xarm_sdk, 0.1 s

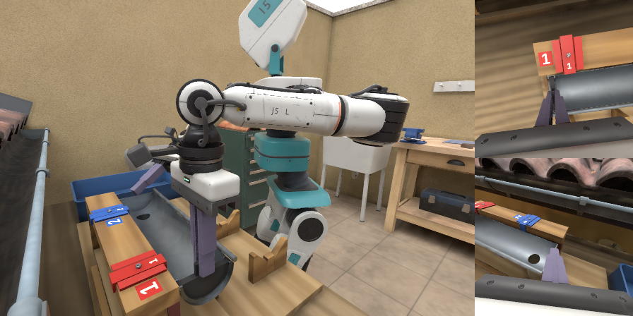R 543 251 175, 54 68 -49, 78 -63 -2, 0. L 324 599 177, 0 0 -100, 54 -84 0, 7. Base. Camera 302 930 438, -9 -97 -24, -100 9 1
right.set_servo_cartesian([543.4, 251.3, 175.1, -178.2, -60.9, 49.5])
right.set_gripper_position(0)
left.set_servo_cartesian([324.2, 598.6, 176.8, -179.8, 0.0, 33.0])
left.set_gripper_position(43)
base.move(0.0, 0.0, 0.0)

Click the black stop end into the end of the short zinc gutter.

right.set_servo_cartesian([544.3, 252.7, 171.0, -178.3, -60.3, 49.6])
right.set_gripper_position(3)
left.set_servo_cartesian([323.0, 599.8, 166.3, -179.6, 0.7, 33.0])
left.set_gripper_position(3)
